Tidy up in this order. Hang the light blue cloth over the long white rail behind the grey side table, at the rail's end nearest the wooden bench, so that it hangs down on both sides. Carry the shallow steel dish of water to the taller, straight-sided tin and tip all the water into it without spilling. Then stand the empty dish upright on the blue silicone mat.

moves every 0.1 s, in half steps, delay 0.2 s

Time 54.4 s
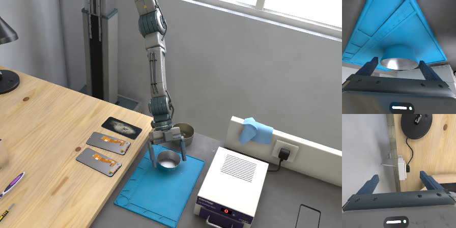C540 R292695562500600500593500462110e324674640 L524766493523575438594500535110e499684608

L499492506
L498484507
L498470511
L493450518
L492430526
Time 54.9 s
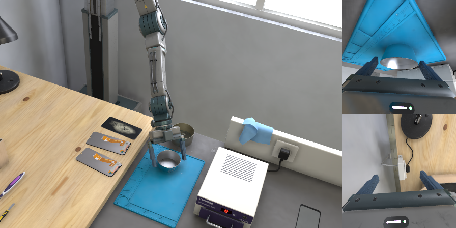C540 R292695562500600500593500462110e324674640 L523765493524575438594500535110e500685609

L487414537
L485404543
L482400553
L481398556
L481404556
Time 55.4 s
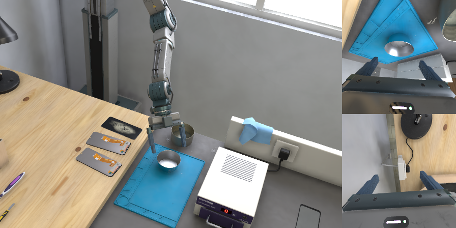C540 R292695562500600500593500462110e324674640 L521749500524574438594500535110e513687623

L484416549
L487438537
L491458524
L495476514
hold
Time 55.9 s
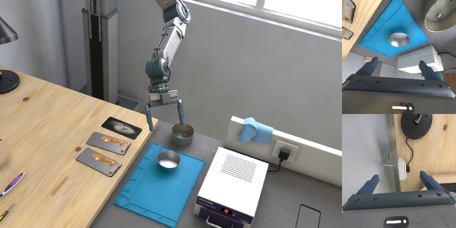C540 R292695562500600500593500462110e324673640 L518734509524574438594500535110e525683632

hold
hold
hold
hold
hold
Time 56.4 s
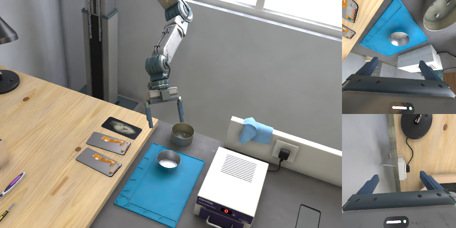C540 R292695562500600500593500462110e324673640 L518732509524575438594500535110e526682632

hold
hold
hold
hold
hold
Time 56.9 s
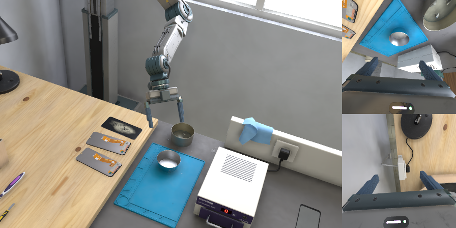C540 R292695562500600500593500462110e324673640 L518732509524575438594500535110e526682632

hold
hold
hold
hold
hold
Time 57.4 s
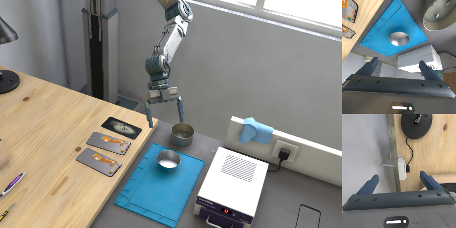C540 R292695562500600500593500462110e324673640 L518732509523575438594500535110e526682632

hold
hold
hold
hold
hold
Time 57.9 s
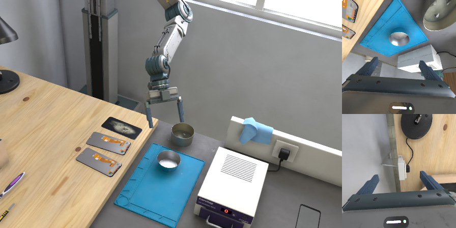C540 R292695562500600500593500462110e324673640 L518732509523575438594500535110e526682632

done
